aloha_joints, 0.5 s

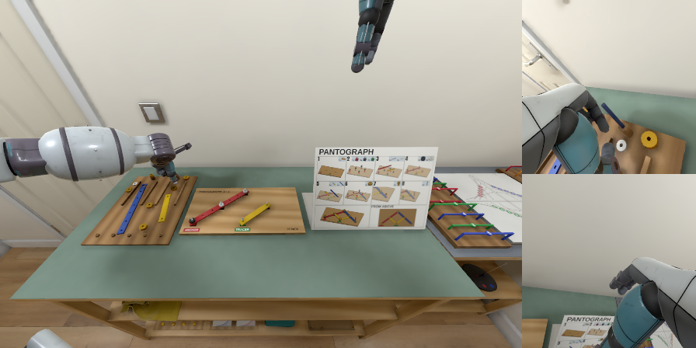R joints 138 29 -74 101 77 -105 74, 690 -13 528, 0 0 -100, 99 -11 0, 119, tips 21 -14 152, 30 130 154, 6 130 155. L joints 121 81 -114 105 47 -79 107, 636 640 41, 3 1 -100, -32 -95 -2, 9, tips 24 -37 134, 26 -79 135, 9 -54 93. Torso joints 453. Base. Camera 210 31 571, 72 27 -63, 35 -94 0
[2.120, 1.410, -1.994, 1.839, 0.817, -1.373, 1.872, 0.08, 0.024, -0.037, 0.134, 0.026, -0.079, 0.135, 0.009, -0.054, 0.093, 2.404, 0.510, -1.289, 1.769, 1.349, -1.826, 1.289, 1.00, 0.021, -0.014, 0.152, 0.030, 0.130, 0.154, 0.006, 0.130, 0.155, 0.453, 0.000, 0.000, 0.000]

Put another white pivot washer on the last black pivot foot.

[2.105, 1.392, -2.006, 1.827, 0.809, -1.364, 1.889, 0.08, 0.024, -0.037, 0.134, 0.026, -0.079, 0.135, 0.009, -0.054, 0.092, 2.403, 0.511, -1.289, 1.769, 1.350, -1.826, 1.288, 1.00, 0.021, -0.014, 0.152, 0.030, 0.130, 0.154, 0.006, 0.130, 0.155, 0.453, 0.000, 0.000, 0.000]
